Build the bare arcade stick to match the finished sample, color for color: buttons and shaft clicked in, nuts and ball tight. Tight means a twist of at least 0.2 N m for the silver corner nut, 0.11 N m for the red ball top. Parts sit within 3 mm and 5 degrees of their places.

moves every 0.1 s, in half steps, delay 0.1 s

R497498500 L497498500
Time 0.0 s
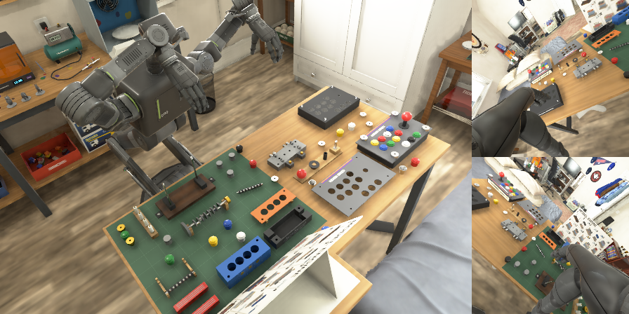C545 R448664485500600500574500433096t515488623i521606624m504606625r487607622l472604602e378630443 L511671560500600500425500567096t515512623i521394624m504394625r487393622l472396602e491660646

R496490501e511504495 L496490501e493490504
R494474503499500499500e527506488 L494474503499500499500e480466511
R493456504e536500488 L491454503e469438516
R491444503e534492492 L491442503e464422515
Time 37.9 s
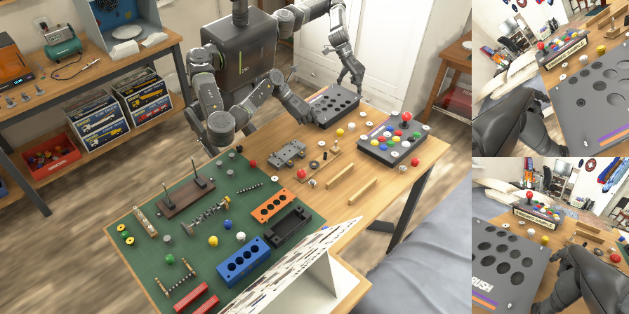C545 R550723519530593520563496423062t518491623i518592627m506544574r490540566l479539559e469685469 L603721565495599491437504577064t518508623i518402626m506456574r490460567l478461559e599666667

R490460493t497497500i497512497 L504460508t497504500i498494498
R492454494 L506454506
R493456496i499503499 L502454504t499501500
R493462496 L502462504
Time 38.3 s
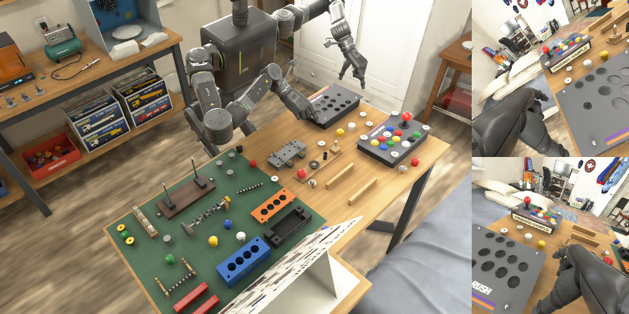C545 R548715518530593520563496423072t515488623i515605624m506544574r490540566l479539559e467681468 L605713566495599491437504577071t515512623i516395624m506456574r490460567l478461559e597664669

R495476497 L501476503
Re501488498
hold
hold
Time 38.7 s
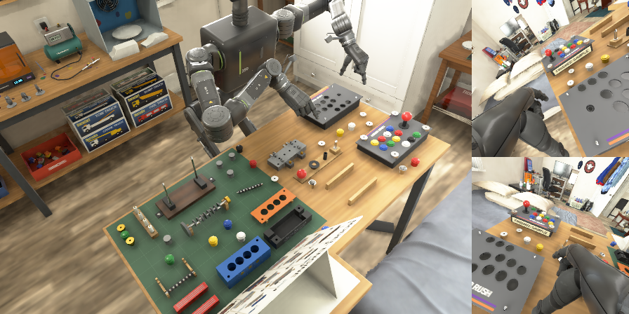C545 R548711517530593520563496423072t515488623i515605624m506544574r490540566l479539559e467678467 L605710567495599491437504577072t515512623i516395623m506456574r490460567l478461559e597664670

hold
L497498498
hold
R497500498
hold
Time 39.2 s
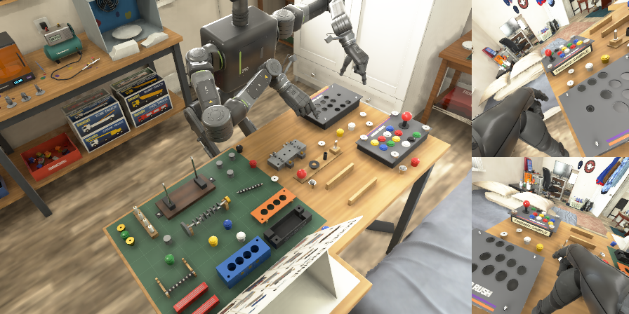C545 R548711517530593520563496423072t515488623i515605624m506544574r490540566l479539559e467677467 L605710567495599491437504577071t515512623i516395623m506456574r490460567l478461559e597664669

hold
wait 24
Li500499500m500500502
Li503499500m499498517
Li506500501m499479540
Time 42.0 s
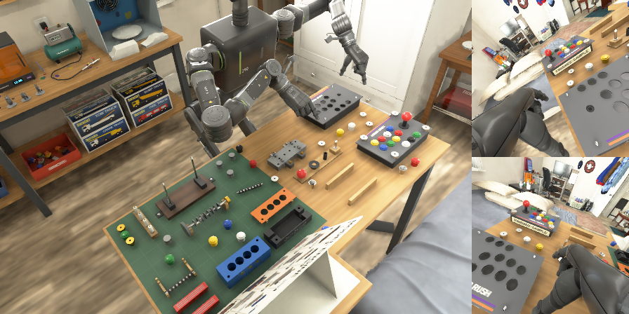C545 R548711517530593520563496423072t515488623i515605624m506544574r490540566l479539559e467678467 L605710567495599491437504577072t515512623i516394623m506457576r490460567l478461559e597664669

Li507500501m500456544
Lm501447531
hold
Lm501478501
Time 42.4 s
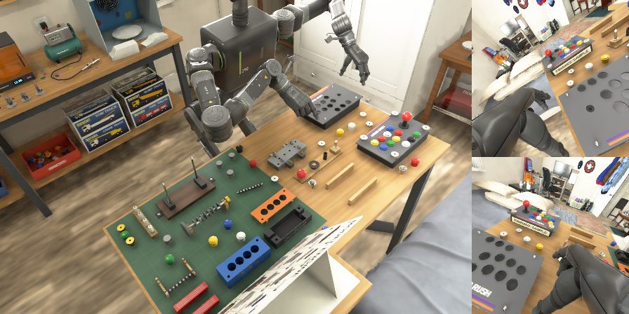C545 R548711517530593520563496423072t515488623i515605624m506544574r490540566l479539559e467678467 L605710567495599491437504577096t515512623i523394624m506408626r490460567l478461559e597664669

hold
R497498498 L498496499t500498501i500502501m500499499
R487492484498500503500 L500494481501510498500t500493501i500508501m500508499
R473484465496500507500 L503492456504520498500t500488501i500512501m500511500
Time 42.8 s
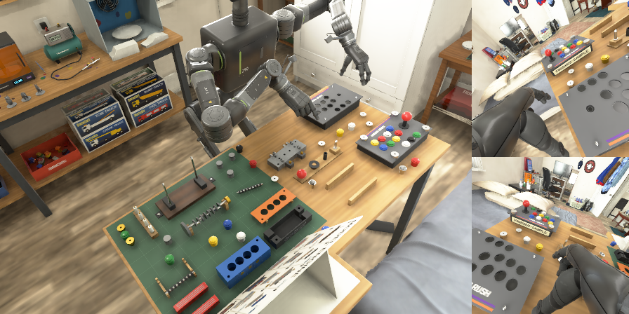C545 R547711517529594520563496423072t515488623i515605624m506544574r490540566l479539559e467678467 L605710566495599491437504578096t515511623i523396625m506397626r490460567l478461559e597664669

R463472440494500508500 L506496425505526496500t500486501i500512500m500512500
R460466419494500508500 L508504405505528496500i500510499m500512500
R458462408493500510500e408462490 L509512396505530496500i500511500m500512500e558514397
R456460404493500510500e410462495 L509520396505530496500t499497498i501512500m500512500e547510397
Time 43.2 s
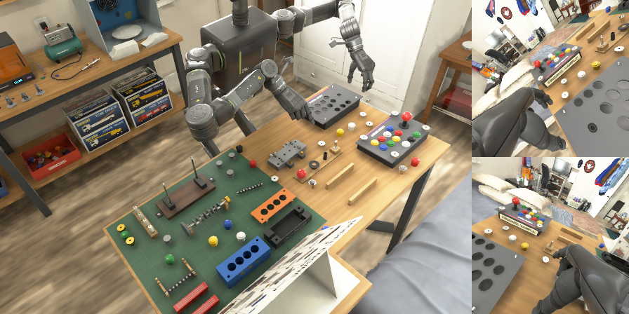C545 R540706504524596516563497423072t515488623i515605624m506544574r490540566l479539559e455673464 L607710551496600495453502588068t516496625i523412625m506413625r490460567l478461559e606667656

R452458409494500508500e411468501 L508524407503530495500t499492499i501512500m500512500
R449460411494500508500e416474507 L505530420503528495500t500489500i500505500m500505500
R440458417492500509500 L504526440502528494500t500488500i500505500m500505500
R434458423492502509500 L502522461502528494500t500498500i500502500m500502500
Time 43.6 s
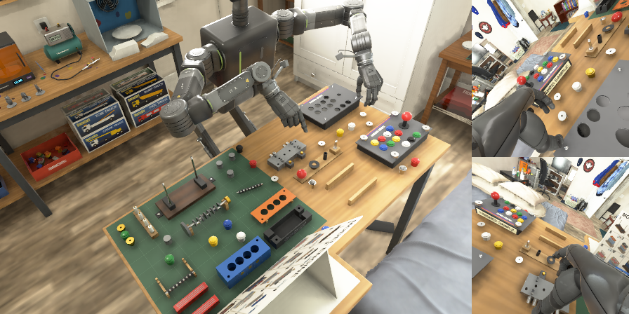C545 R530698485517598512564498423072t515488623i515605624m506544574r490540566l479539559e437666465 L608716532498600499472500596047t515487624i524424625m506425625r490460567l478461559e614670636

R423460432493502510500 L500514481501520496500t501489499i499509499m500509498r500499498l501499499
R414462441493500510500 Lt500498500i500501500m500501500r500499500l501500500
R408464451493500510500 Li500501500m500499500
R404466456493500510500 Lt499500500i500497500l500500501
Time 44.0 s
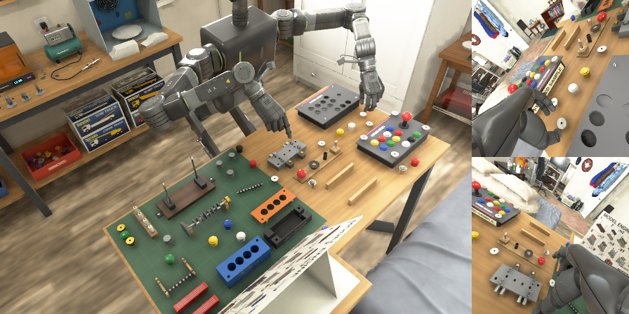C545 R514690471511599507564498423072t515488623i515605624m506544574r490540566l479539559e420663469 L609718529500600500484500599035t515480624i524429625m506430625r490460566l479461559e615671631

R409470464493500510500 Lt500499500
R416478468493500510500 Li500499500
R436486474493502510500
R458492480494502508500
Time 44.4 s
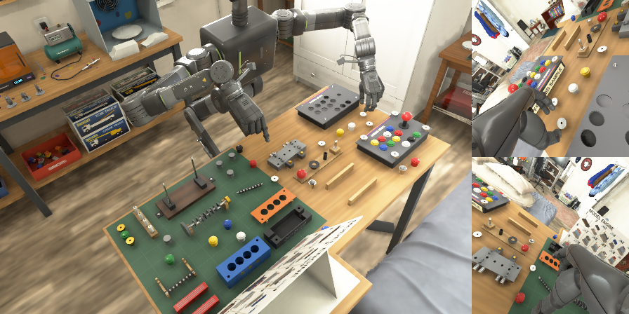C545 R496685463504600502563499423072t515488623i515605624m506544574r490540566l479539559e404662476 L609718529501600500483500599037t515479624i524427625m506428625r490459567l479461560e615671631

R477496487496500507500
hold
hold
hold
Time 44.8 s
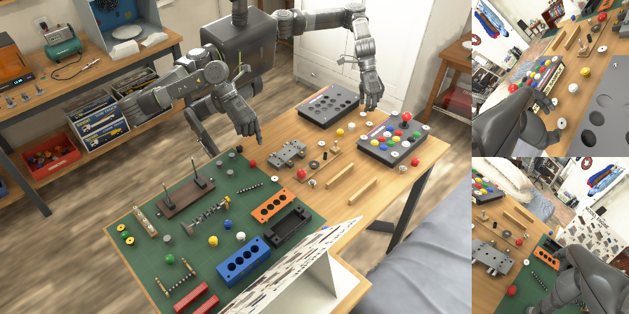C545 R492685461501600500563499423072t515488623i515605624m506544574r490540566l479539559e401663479 L609718529500600500483500599037t515479624i524427625m506427625r490459567l479461560e615671631

hold
hold
R501498503
R502496504
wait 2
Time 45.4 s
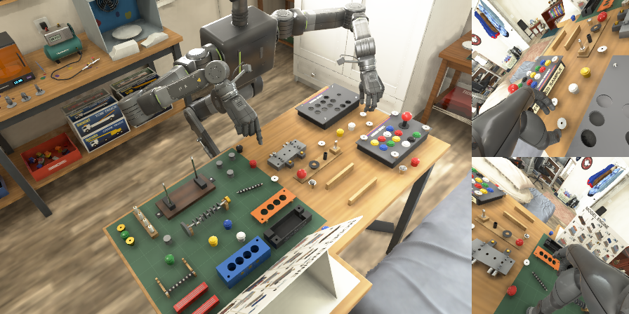C545 R492685461500600500563500423072t515488623i515605624m506544574r490540566l479539559e401662478 L609718529501600500483500599037t515479624i524427625m506427625r490459567l479461560e615671631

hold
L499508502
L499520502
L499532502
L499538502
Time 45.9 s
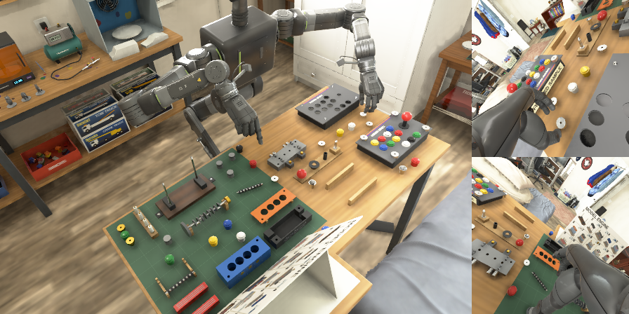C545 R492685461501600500563500423072t515488623i515605624m506544574r490540566l479539559e401662478 L609720529501600500483500599037t515479624i524427625m506427625r490459567l479461560e615672631

L499536502
L499532502
L499522502
L499516502
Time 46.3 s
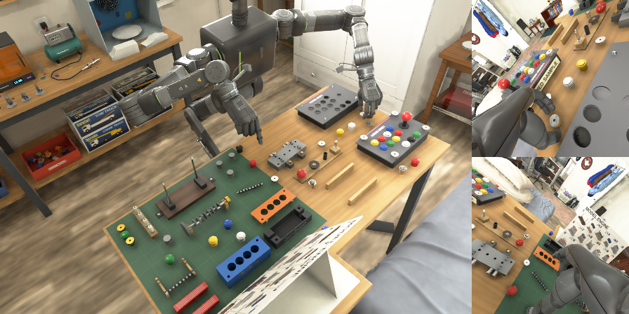C545 R492685461501600500563500423072t515488623i515605624m506544574r490540566l479539559e401662478 L609728529500600500483500599037t515479624i524427625m506427625r490459567l479461560e615674631

L499506502499500502500
hold
hold
hold
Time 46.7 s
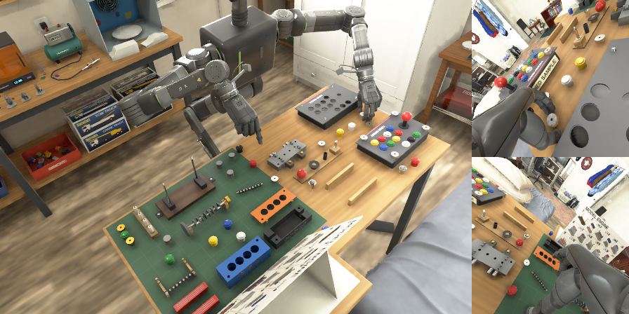C545 R492685461501600500563499423072t515488623i515605624m506544574r490540566l479539559e401662478 L608729529500600500483500599037t514479624i524427625m506427625r490459567l479461560e615675631

L499498502
L499496502
R499498502 L499494502
hold
hold
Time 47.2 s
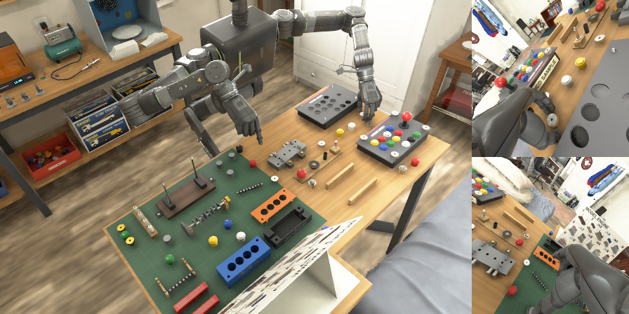C545 R492685461501600500563500423072t515488623i515605624m506544574r490540566l479539559e401662478 L608729529499600500483500599037t515479624i524427625m506427625r490459567l479461560e615675631

R499498502
hold
Lt500495500i500504500m500504500
hold
Li500504500m500504500
Lt500496500i500504500m500504500
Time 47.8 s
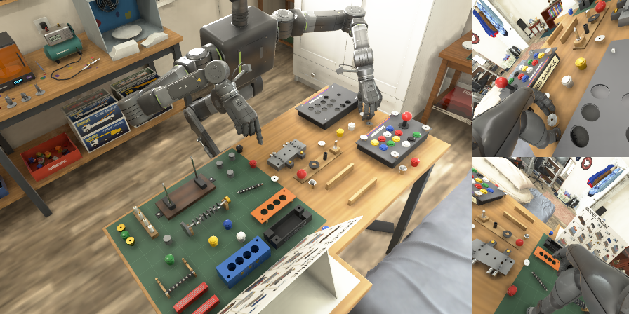C545 R492685461501600500563500423072t515488623i515605624m506544574r490540566l479539559e401662478 L608729529500600500483500599030t515476624i524430625m506430625r490459567l479461560e615675631

Li500504500m500504500
Lt500496500i500504500m500504500
Lt500496500i500504500m500504500
Lt500496500i500504500m500505500
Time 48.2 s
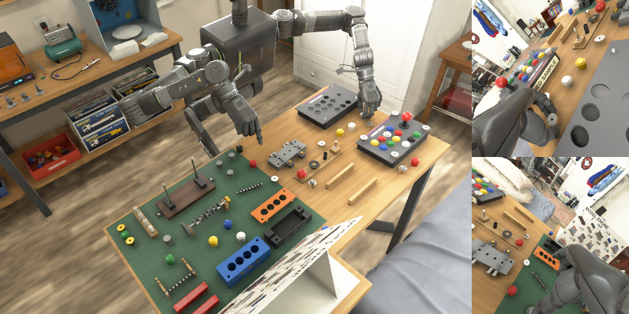C545 R492685461501600500563500423072t515488623i515605624m506544574r490540566l479539559e401662478 L608729529500600500483500599022t515472624i524435625m506435625r490459567l479461560e615675631

Lt499500500i500501500m500501500
Lt500493498i499502499m500502499r500500499l500500499
Lt501486496i499505498m500505497r500500497l500500497
Lt502482495i499507498m500508497l501500497
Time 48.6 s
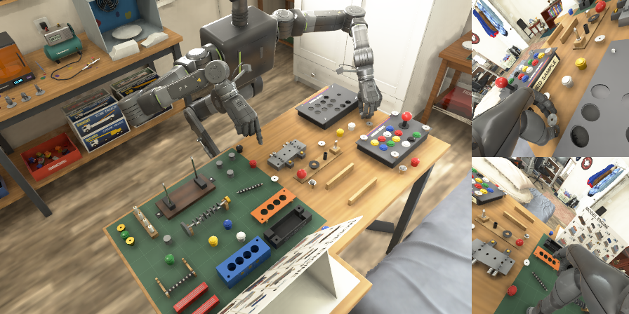C545 R492685461501600500563500423072t515488623i515605624m506544574r490540566l479539559e401662478 L608729529500600500483500599019t515471624i523437625m506436625r490459566l479461559e615675631

L499492502t502484495m500508497r500500497
L499480502i499508498m499509497r500500497l501499498
L499460504r500500497l500500498
L498440511t501485495r500500497l500500498
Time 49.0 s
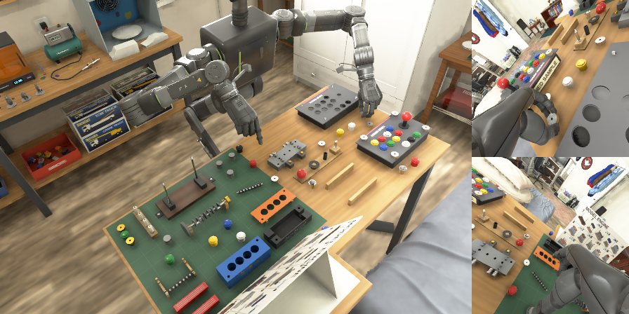C545 R492685461501600500563500423072t515488623i515605624m506544574r490540566l479539559e401662478 L608727529500600500483500599017t516469624i524437625m506437625r490460562l479460556e615675631

L495430523r500500497l500500498
L489428538
L485440555r500499497l500499498
L483462566
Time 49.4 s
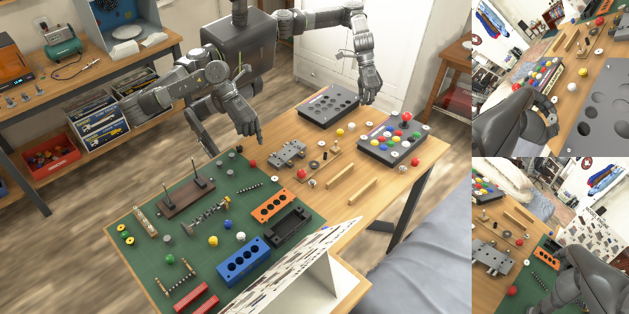C545 R492685461501600500563500423072t515488623i515605624m506544574r490540566l479539559e401662478 L607713534500600499483501599016t516469624i524437625m505437625r490460559l479460553e614671635

L485484562
L488498547t500485495r499499499l500499499
L492504526
L496502509
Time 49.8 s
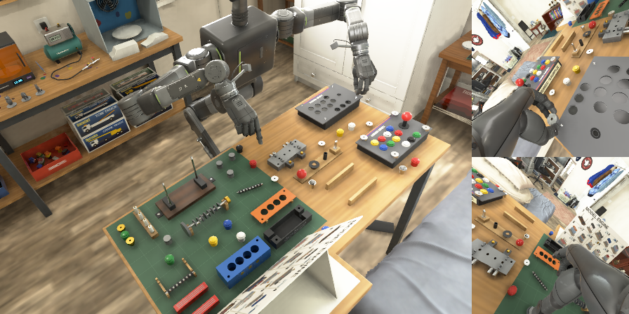C545 R492685461501600500563499423072t515488623i515605624m506544574r490540566l479539559e401662478 L604710545500600499483501599016t515469624i524437625m505437625r490458557l478459552e611668647

Lr500499499
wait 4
L500500500
hold
hold
